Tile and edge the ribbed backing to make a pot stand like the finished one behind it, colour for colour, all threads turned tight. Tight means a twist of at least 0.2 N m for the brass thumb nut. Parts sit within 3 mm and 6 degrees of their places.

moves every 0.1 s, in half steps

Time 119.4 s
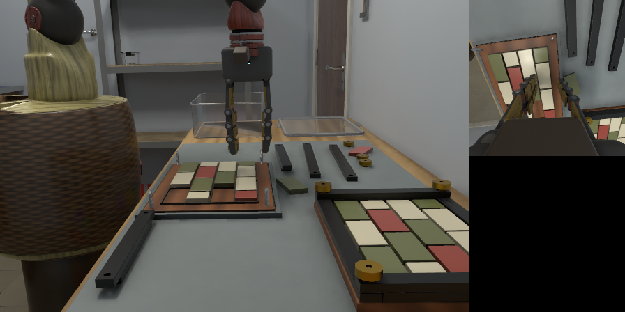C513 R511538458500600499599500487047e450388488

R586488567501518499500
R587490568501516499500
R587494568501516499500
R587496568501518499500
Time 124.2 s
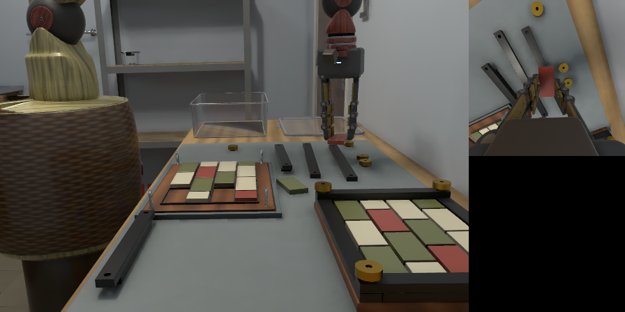C513 R558540488501600500590499456035e478405502

R417484425499484501500
R416486423499484501500
R416488423499486501500
R418490423499486501500
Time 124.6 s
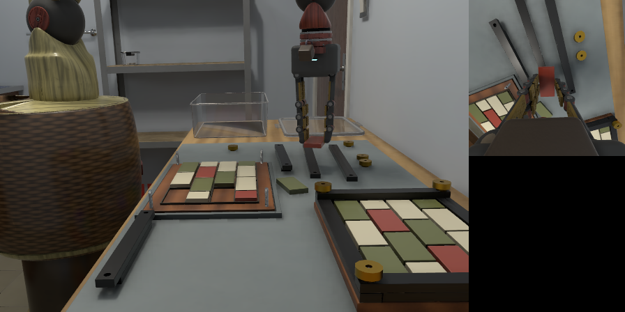C513 R542538472501600500594499466035e468397495

R418494423499484501500
R418494423499484501500
R417496422499484501500
R417498422499484501500
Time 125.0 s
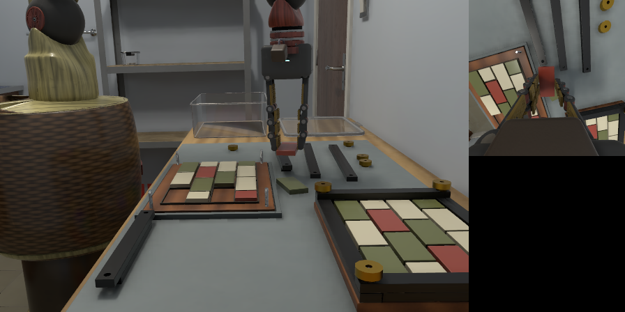C513 R525537456501600501597500477035e459393488

R417500422499484501500
R418500423499486501500
R417504425499486501500
R420506425497484500500
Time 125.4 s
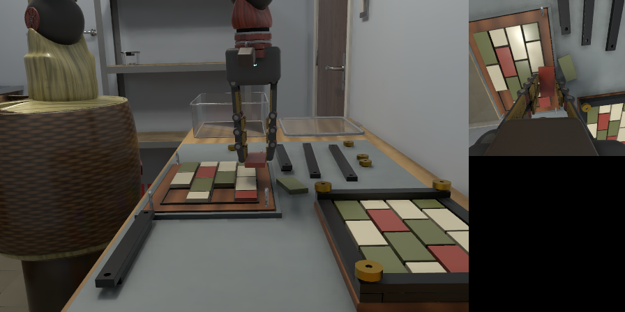C513 R509538440501600501599499487035e451391480

R421510426499484501500
R429514433499486501500
R448520451499490501500
R468524473
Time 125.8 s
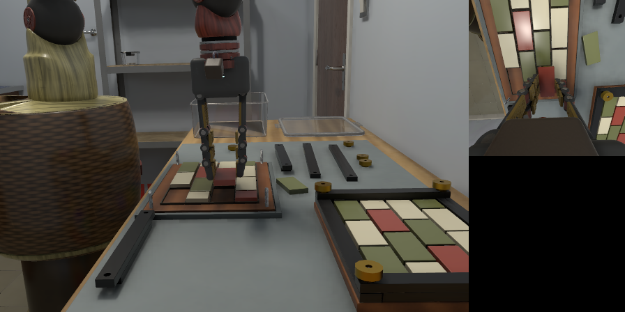C513 R496542427500600501600500496035e446392472

R486518489499498501500
R496510499
R499502501
R499500501499500499500
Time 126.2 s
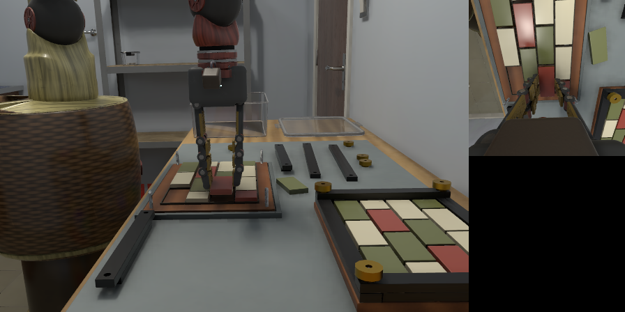C513 R495545427500600500600500497035e446394471

hold
R497496500
hold
hold
R499502501
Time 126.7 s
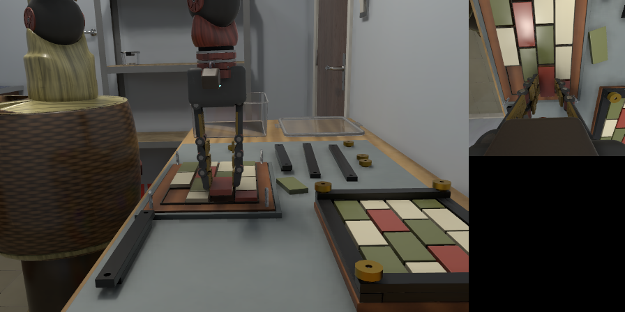C513 R495545427500600500600500497035e446394471

R499506501
R499508501
R499504501
hold
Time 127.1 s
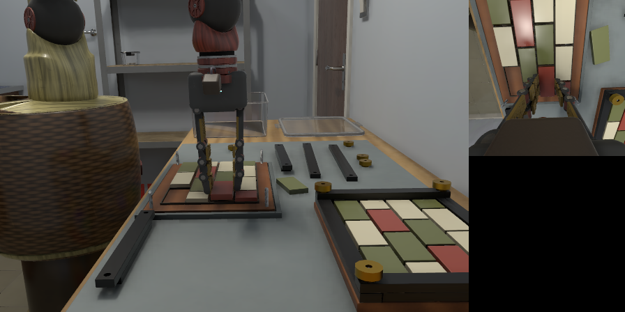C513 R496547427500600500600500497035e447395470

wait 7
R497496500500500500510
R497496500500500500509
hold
hold
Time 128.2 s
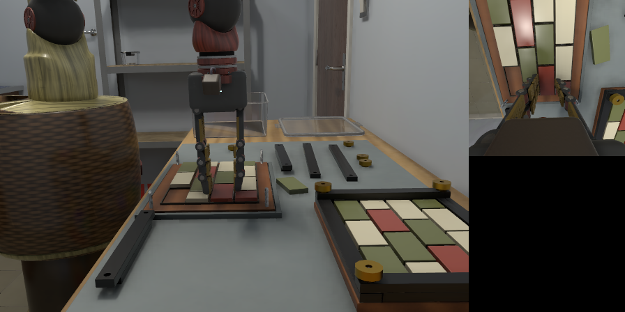C513 R496547427500600500600500497041e447395470

hold
hold
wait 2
R500482503500506500540
R503466506500514500500
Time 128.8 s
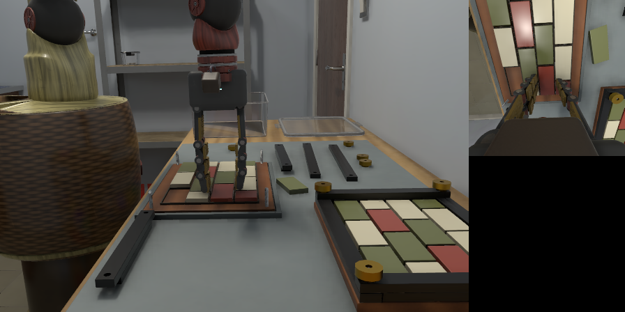C513 R496545427500600500600500494044e447395470

R514460511500526500500
R525466518500534500500
R535476522500540500500
R537482521500540500500
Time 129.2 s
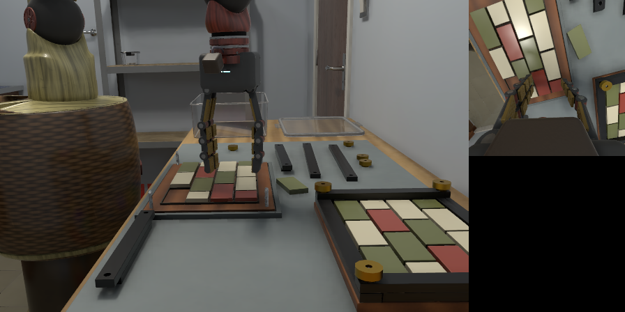C513 R500540430500600500596500474066e447392474

R539488523501540499500
R539488523501540499500
R539492523501540499500
R539494523500540500500
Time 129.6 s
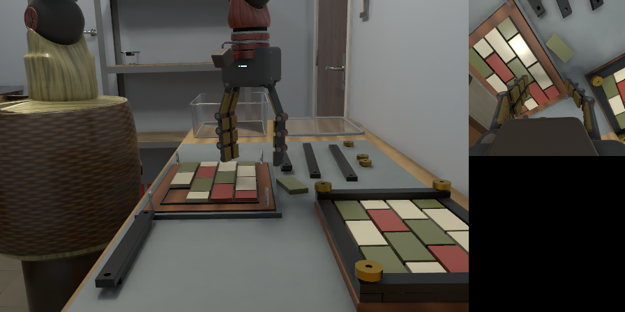C513 R510538434500600500583500444084e451392476

R538498524500540500500
R539498523500540500500
R540498521500540497500
R539500523501540499500
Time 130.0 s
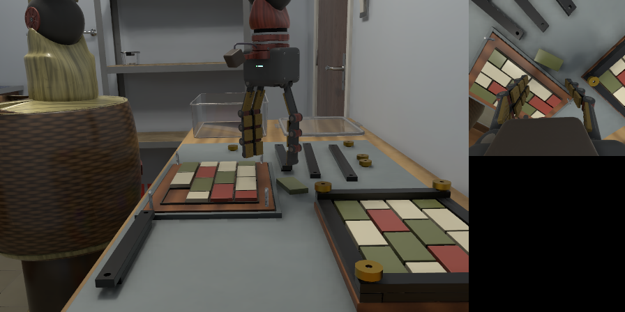C513 R519539439500600500564500423084e455394478

R539504523501538499500
R539508523501538499500
R536514523500540500500
R533516520499540499500
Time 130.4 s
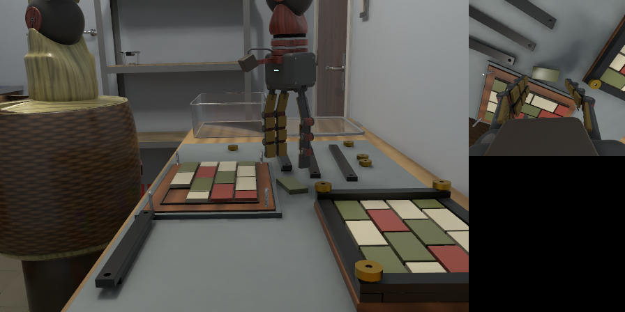C513 R526541443499600500543500410084e461398479

R523524516499534499500
R514526511501528499500
R504522504501516499500
R500512500
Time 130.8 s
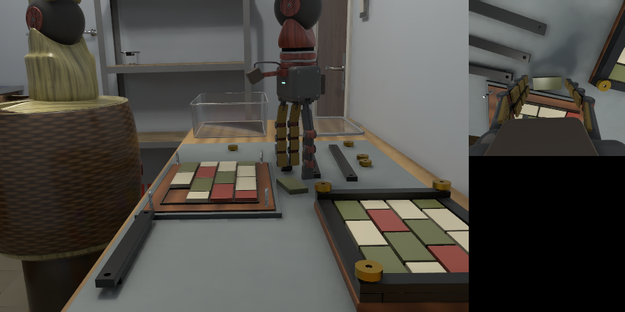C513 R530547445500600500524500403084e465402479

R497502500
R497498503
hold
hold
hold
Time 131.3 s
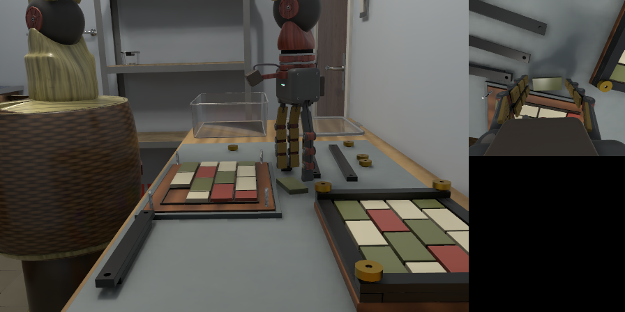C513 R530547445500600500524500403084e465402479

R494504500500500500497
R493510502
R493516502
R497514500
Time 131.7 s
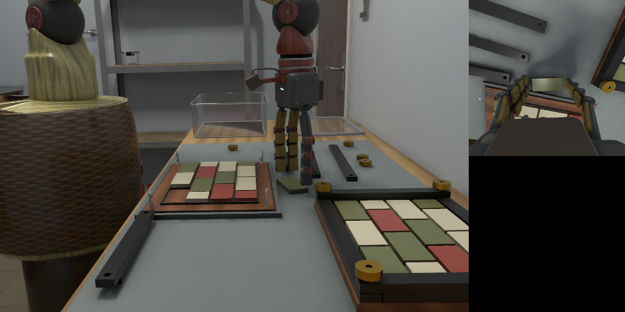C513 R529550445500600500524500403084e466403479

R499512501
R499506501500500500497
hold
hold
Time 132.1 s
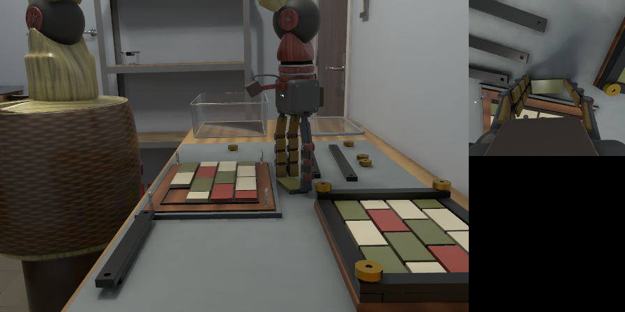C513 R529552445500600500524500403081e467405478

R497496500499500499481
hold
hold
hold
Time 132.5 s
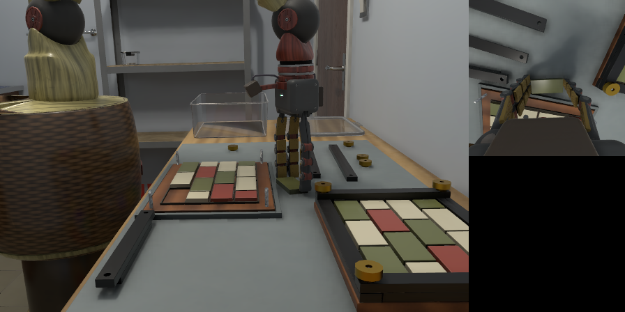C513 R529552445500600500524500403075e467404478

hold
hold
hold
hold
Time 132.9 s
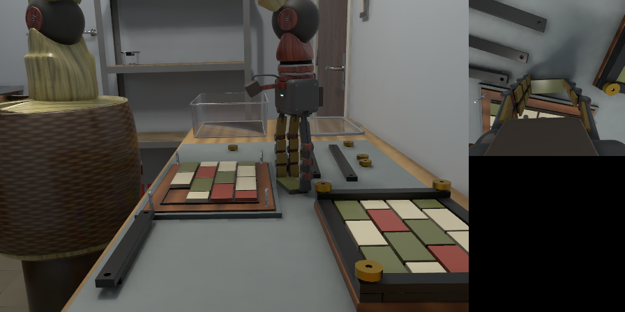C513 R529552445500600500524500403075e467404478

R496478502
R492458500500502500500
R470438491500506500500
R440438482500510500500
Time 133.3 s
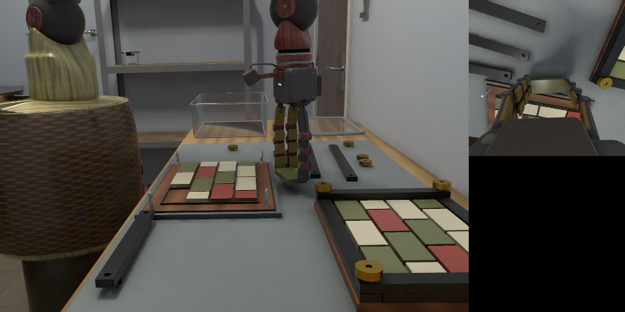C513 R529547445500600500523500403075e463400479

R413448473500514500500
R399466468501514501500
R393482465501514501500
R394490464500514503500
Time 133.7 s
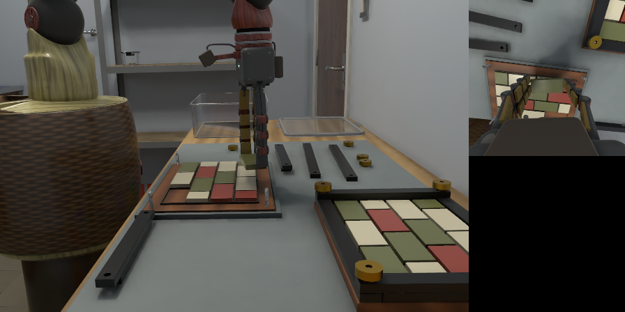C513 R508538438501600500513500401075e450391478

R393496465499516501500
R393502465499514501500
R396512468499514501500
R407520470500512503500
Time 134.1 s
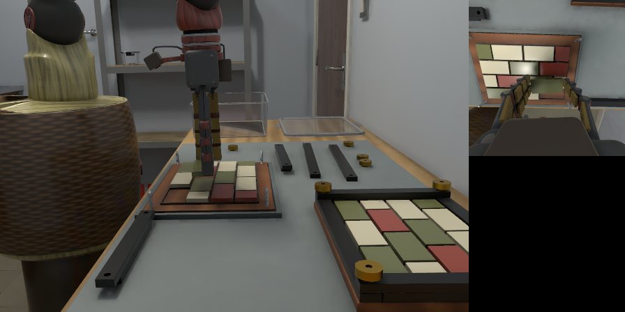C513 R487539431501600500503500400075e439388475

R434526479499510501500
R461530488499506501500
R484522496
R494512500
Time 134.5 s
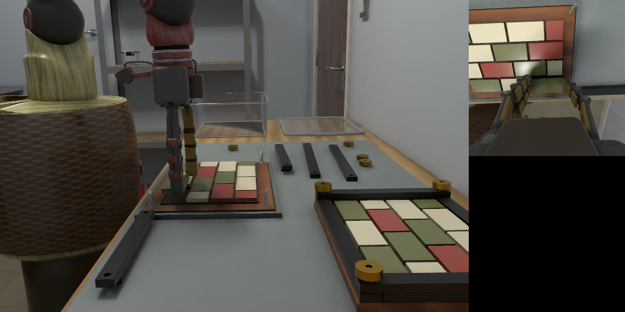C513 R478545427500600500497500400075e437390472

hold
R497500500
R497498500
hold
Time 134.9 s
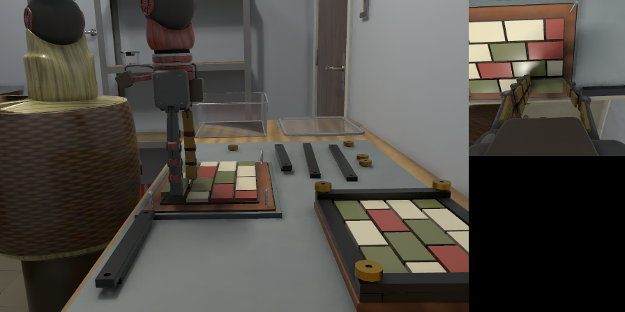C513 R478546427500600500498500400075e437390471

hold
R499500501
R499506501
R499508501
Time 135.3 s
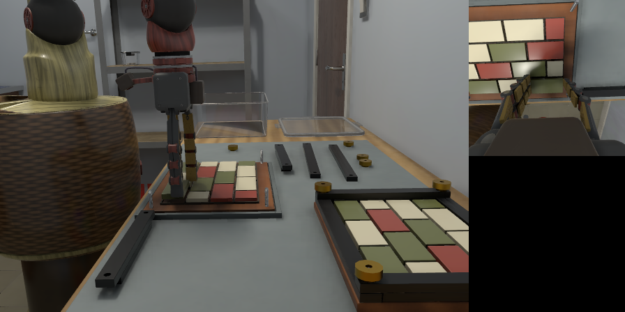C513 R478547427500600500498500400075e438391471

R499506501
hold
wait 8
R497496500500500500510
R496496502500500500509
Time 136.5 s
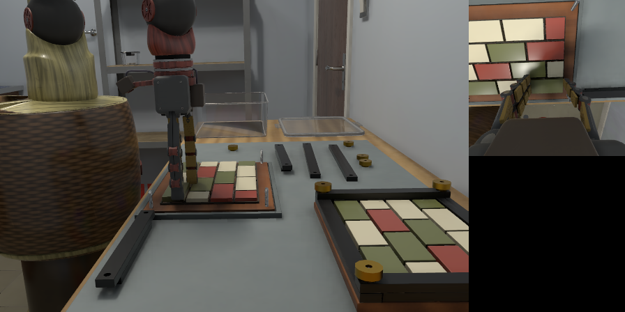C513 R478548427500600500498500400075e438391470

hold
hold
hold
hold
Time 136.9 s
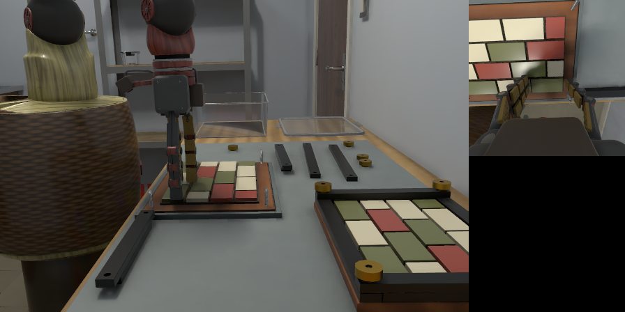C513 R478548427500600500498500400084e438391470

hold
hold
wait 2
R499476501
R502456504500502500460
